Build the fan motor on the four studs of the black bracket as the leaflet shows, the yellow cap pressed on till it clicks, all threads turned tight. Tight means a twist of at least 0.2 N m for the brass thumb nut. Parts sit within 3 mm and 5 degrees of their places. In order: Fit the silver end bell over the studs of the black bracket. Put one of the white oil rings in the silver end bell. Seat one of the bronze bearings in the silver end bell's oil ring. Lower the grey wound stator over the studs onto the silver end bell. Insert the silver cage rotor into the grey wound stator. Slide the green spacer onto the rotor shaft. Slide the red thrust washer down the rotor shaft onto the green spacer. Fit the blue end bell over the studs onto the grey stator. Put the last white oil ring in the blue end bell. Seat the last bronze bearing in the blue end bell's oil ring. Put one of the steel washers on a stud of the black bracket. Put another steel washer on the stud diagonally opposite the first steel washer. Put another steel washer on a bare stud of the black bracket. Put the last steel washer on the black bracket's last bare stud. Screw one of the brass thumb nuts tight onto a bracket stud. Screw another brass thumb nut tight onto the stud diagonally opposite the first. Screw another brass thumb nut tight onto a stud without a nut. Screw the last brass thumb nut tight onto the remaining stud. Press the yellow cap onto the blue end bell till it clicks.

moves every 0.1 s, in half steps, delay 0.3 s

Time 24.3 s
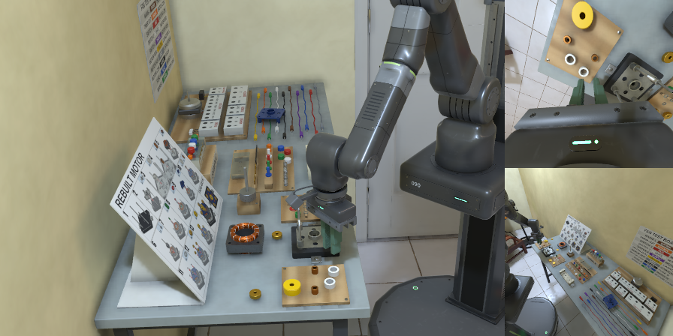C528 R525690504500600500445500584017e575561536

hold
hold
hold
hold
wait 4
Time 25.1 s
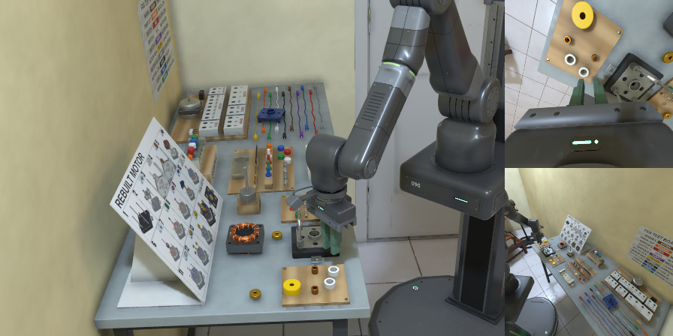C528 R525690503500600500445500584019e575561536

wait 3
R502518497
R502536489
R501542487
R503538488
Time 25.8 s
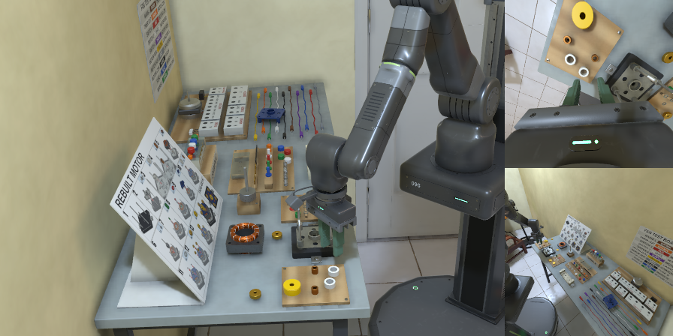C528 R525691503500600500445500584033e575561536

R503530495
R501520498
R502508501
hold
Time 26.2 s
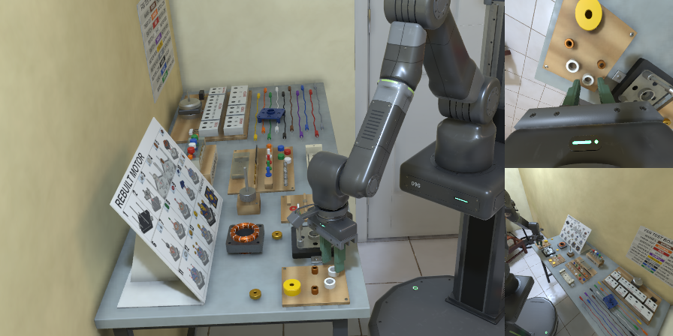C528 R526700500500600501445500584033e572566531

hold
R502500501499500502484
hold
hold
hold
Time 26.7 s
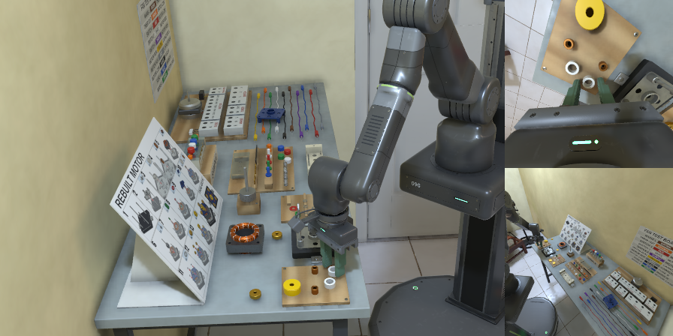C528 R526702500500600500445500584033e571568529

hold
hold
hold
R499498502498500499493
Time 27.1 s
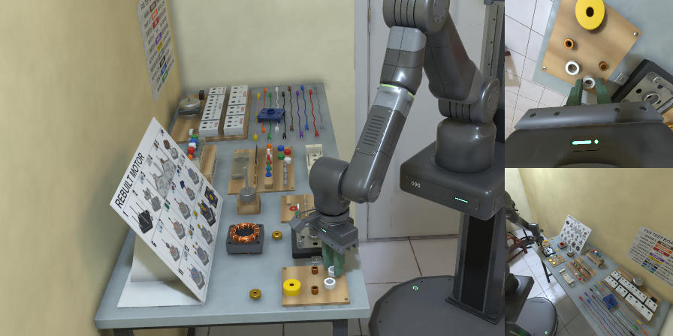C528 R526702500499600500445500584023e572568529

hold
R502498501500500500500
hold
hold
R501478503500500500504
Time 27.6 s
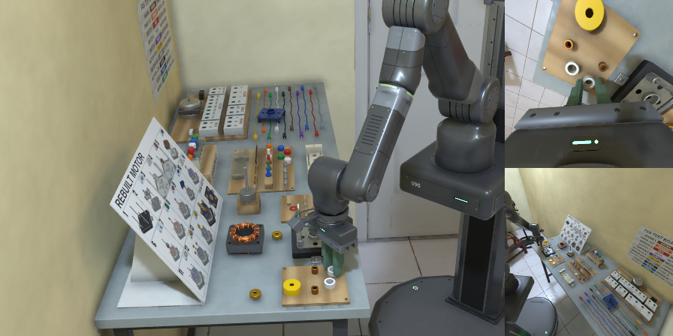C528 R525702500500600499445500584023e571568529

R500456504500502500500
R497440517500508500500
R495434532500516500500
R491428548500524500500
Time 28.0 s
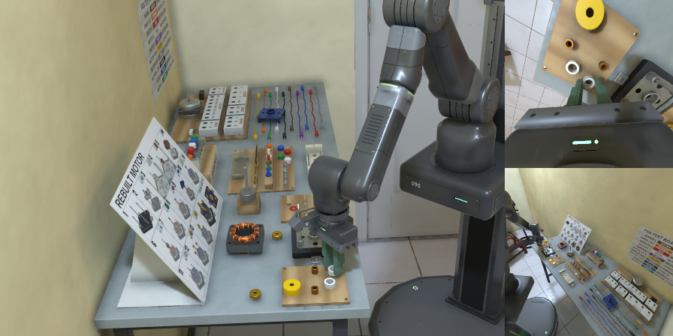C528 R526700500500600500445500584023e572567530

R488428560500532500500
R484440572501538498500
R482458582501544498500
R482492587500548500500
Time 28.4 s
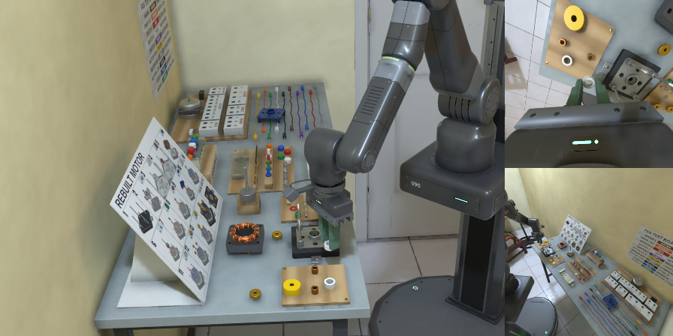C528 R524686507499600500455500589023e577558540

R481524579502544501500
R489556554502530501500
R495570527500514500500
R498558511
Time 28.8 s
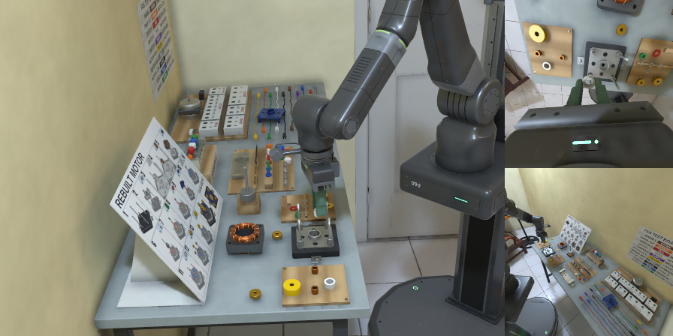C528 R520677524500600499487501599023e578551552

R500536504500502500500
R503518502
R503508502
R502502501
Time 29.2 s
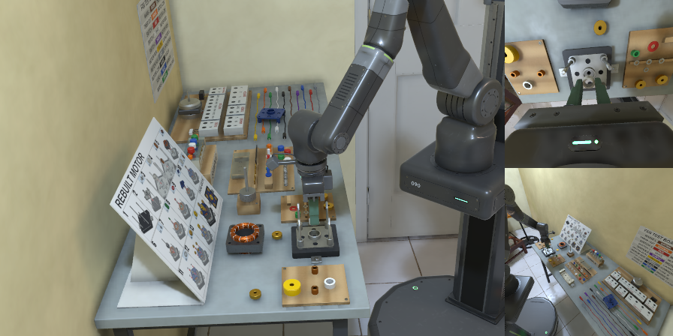C528 R518691532500600500501500600023e569557550

hold
hold
hold
R503510499
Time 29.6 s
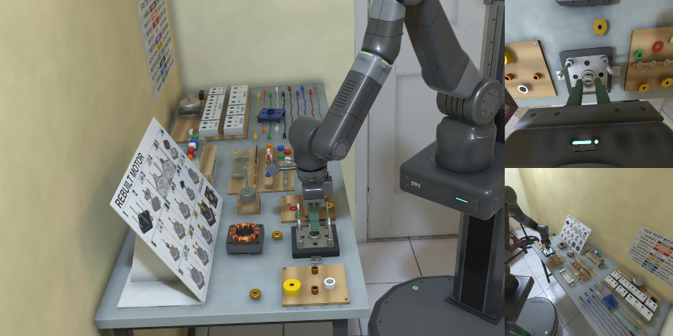C528 R518694532500600500502500600023e568558549

R503520499
R500520500
R500514500
R502512501
R503514502
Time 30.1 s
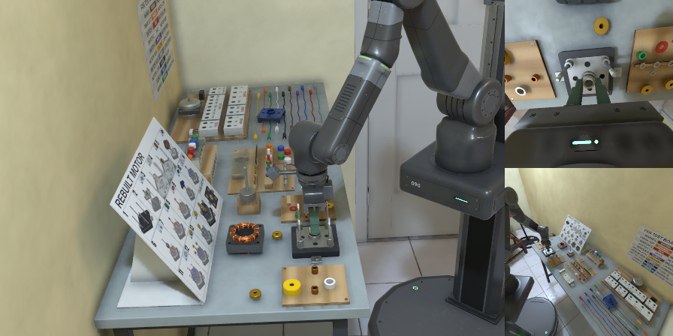C528 R518696532500600500502500600023e566560548

R502510501
hold
hold
R502498501
